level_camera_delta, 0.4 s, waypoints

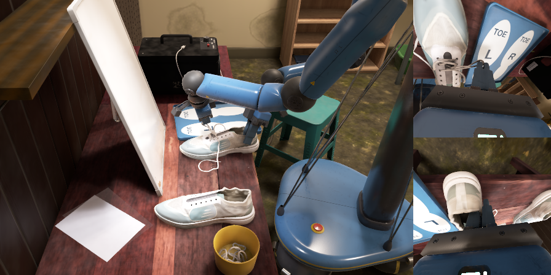R 148 767 1018, -34 89 -30, 34 -18 -92, 9. L 4 730 1087, 17 89 42, -30 -36 88, 2. Base. Camera 825, 1 60 80, 100 -1 0

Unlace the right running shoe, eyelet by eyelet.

R501504500500500500491 L500500499500500499517 B500500500
